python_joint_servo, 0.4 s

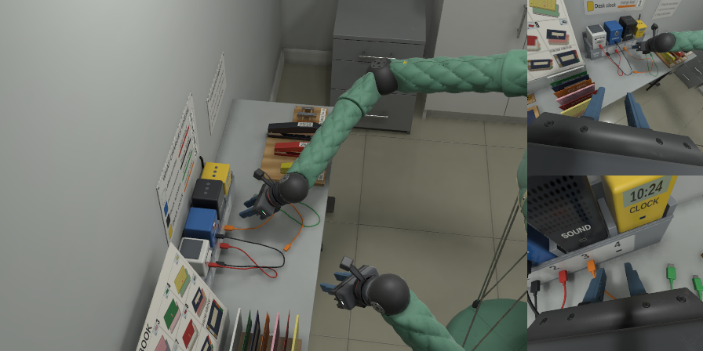R joints 70 24 -89 87 -156 73 86, 952 -23 73, 71 -14 -69, -19 -98 0, 34. L joints 12 47 10 126 -105 80 -12, 674 391 312, 58 -53 -62, -67 -74 0, 36. Torso joints 733. Base. Camera 676 1388 1724, 11 -68 -72, -99 -12 -3
right.servo_j([1.213, 0.413, -1.552, 1.512, -2.722, 1.281, 1.494])
right.gripper.move(0.034)
left.servo_j([0.206, 0.820, 0.169, 2.205, -1.839, 1.395, -0.208])
left.gripper.move(0.036)
torso.move(0.733)
base.move(0.000, 0.000, 0.000)

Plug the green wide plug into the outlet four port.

right.servo_j([1.186, 0.504, -1.552, 1.591, -2.726, 1.480, 1.702])
left.servo_j([0.205, 0.820, 0.170, 2.202, -1.838, 1.395, -0.211])
base.move(0.000, 0.000, 0.001)
